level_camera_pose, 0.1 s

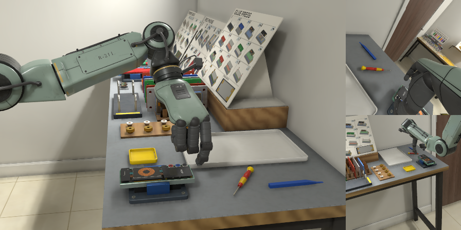R 40 350 693, 2 100 -1, 41 -1 -91, 39, tips 20 15 143, 20 95 141, 8 52 89, -14 49 79. Base. Camera 425, 0 35 94, 100 0 0
R510588423502600499541499409039t500500500i500500500m500500500r500500500 B500500500

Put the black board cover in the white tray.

R500589421500600498524498403033t501505490i501497492
